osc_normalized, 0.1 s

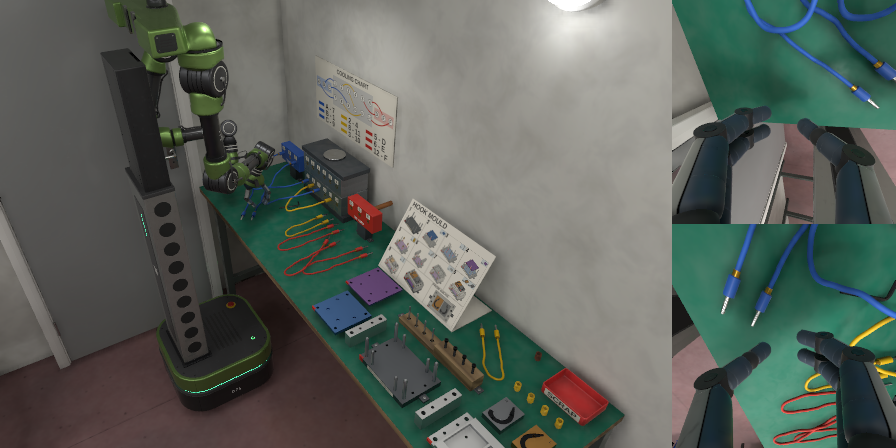R 306 -13 909, 11 -5 -99, 99 -6 11, 28, tips 0 -23 146, 12 22 146, -12 22 146. L 257 168 957, -4 23 -97, -17 -96 -22, 29, tips 0 23 145, 12 -22 146, -12 -22 147. Base. Camera -433 -1836 2150, 43 70 -57, 85 -53 -1

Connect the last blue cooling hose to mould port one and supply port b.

[-0.008, 0.027, -0.018, 0.007, 0.019, -0.093, 0.55, 0.000, 0.000, 0.000, 0.000, 0.000, 0.000, 0.000, 0.000, 0.000, -0.020, -0.006, -0.016, 0.006, -0.004, 0.177, 0.55, 0.000, 0.000, 0.000, 0.000, 0.000, 0.000, 0.000, 0.000, 0.000, 0.000, 0.000, 0.000]
